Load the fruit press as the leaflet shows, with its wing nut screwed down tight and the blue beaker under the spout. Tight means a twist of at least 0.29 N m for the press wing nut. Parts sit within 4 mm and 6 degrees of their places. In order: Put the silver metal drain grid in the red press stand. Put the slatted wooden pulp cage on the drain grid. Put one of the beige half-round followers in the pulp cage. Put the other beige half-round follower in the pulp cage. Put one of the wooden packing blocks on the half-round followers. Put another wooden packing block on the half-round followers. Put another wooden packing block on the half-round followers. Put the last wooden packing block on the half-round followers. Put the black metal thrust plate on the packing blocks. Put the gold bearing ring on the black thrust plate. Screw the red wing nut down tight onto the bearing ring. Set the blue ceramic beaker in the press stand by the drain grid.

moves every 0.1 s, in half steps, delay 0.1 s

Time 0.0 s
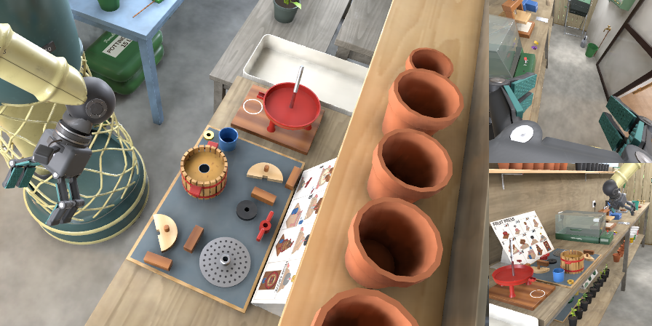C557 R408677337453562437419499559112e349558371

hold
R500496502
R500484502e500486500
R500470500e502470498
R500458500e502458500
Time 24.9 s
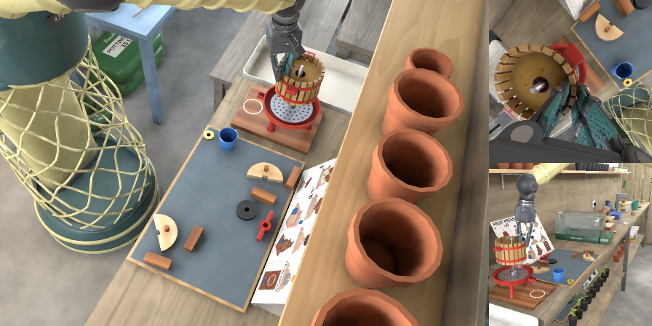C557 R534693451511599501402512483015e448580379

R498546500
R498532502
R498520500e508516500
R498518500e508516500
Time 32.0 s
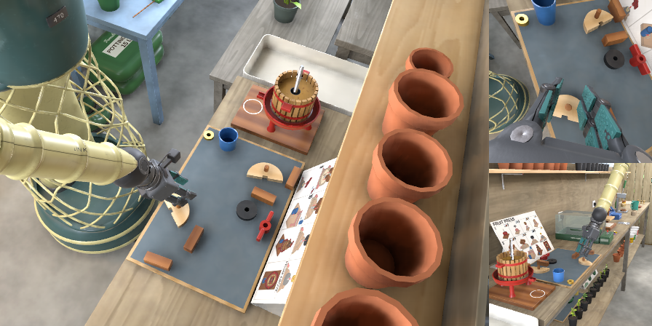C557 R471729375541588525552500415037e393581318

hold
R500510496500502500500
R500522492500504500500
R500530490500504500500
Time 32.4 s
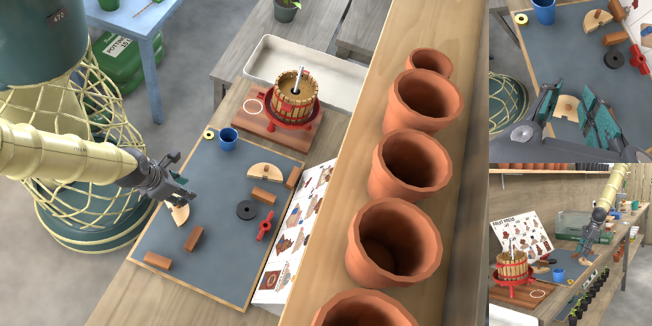C557 R471729375541588525552500415037e393582317

R500528494500504500500
R500524498
R500518500
R500512500
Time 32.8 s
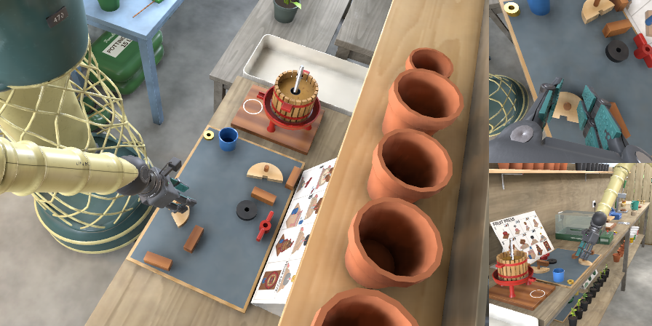C557 R471736374542588524550500413037e393589313

hold
hold
hold
hold
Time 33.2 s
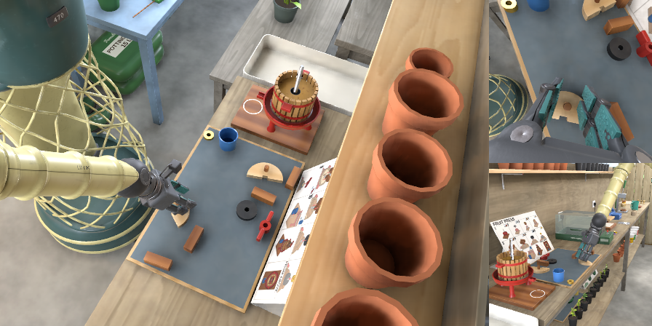C557 R471737374542588524550500413037e393591313

R500498500500500500463
hold
R500500502
R500500502
hold
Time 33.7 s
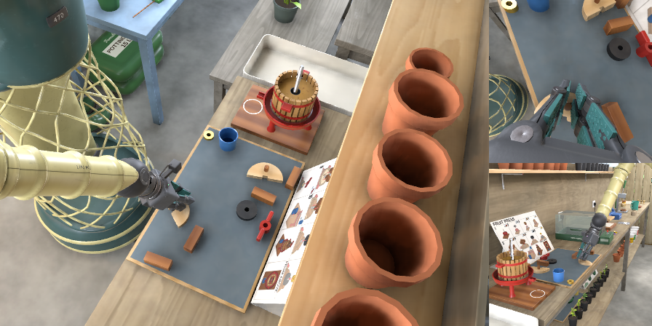C557 R471737374542588524550500413013e392591313

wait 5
R502502502
hold
hold
R506484504500502500500
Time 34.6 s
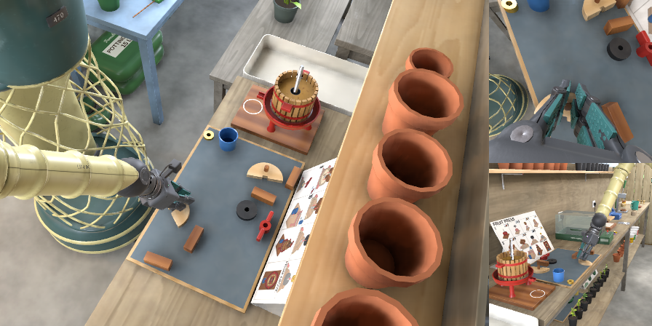C557 R471737374542588524550500413013e393591313

R512466510500504500500
R525446525500508500500
R541432538500514500500
R554426548500520500500
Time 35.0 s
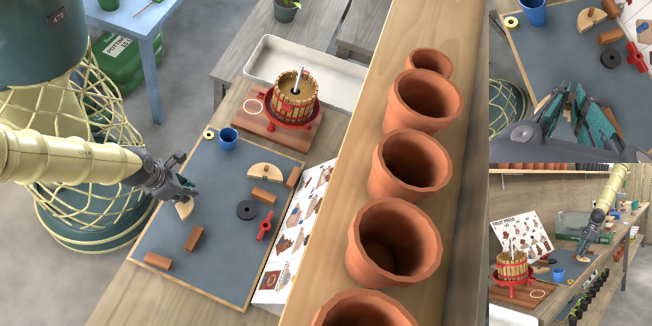C557 R475728377543588522545500411013e394585316

R564426556500522500500e534456543
R570426559498524500500e540458550
R572426561500524500500e544456556
R570428565500524498500e546454564
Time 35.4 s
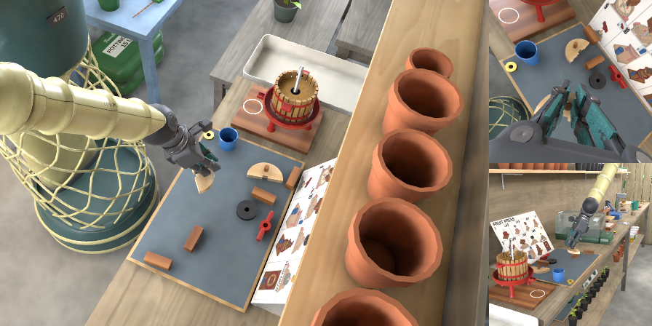C557 R489712389546588514529500404013e402574326

R572426565500526498500e545452570
R572428563500526500500e545454574
R572428563500526500500e543454578
R572430563500526498500e539460580
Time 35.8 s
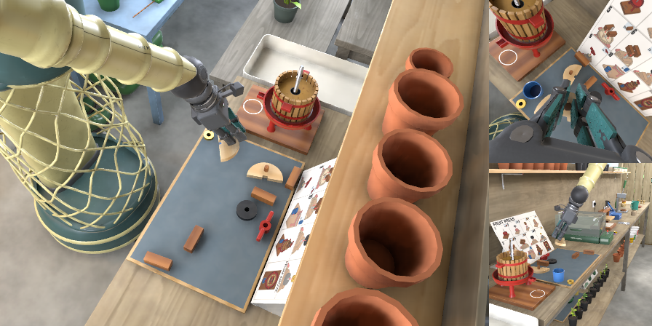C557 R505696403548588505510500400013e412563342

R572428563500526498500e535464579
R572434563500524500500e537472577
R574440563500522500500e541482576
R574452565500522498500e545494572
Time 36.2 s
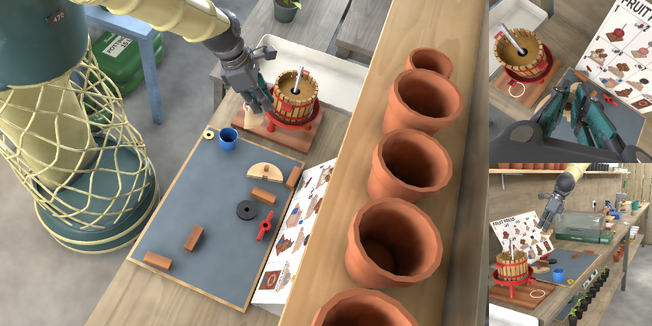C557 R521681416548588495490500400013e420555359

R574462565500522498500e547504572
R574472565500518498500e549512574
R574478567500516500500e551518572
R572486565500516500500e551524572
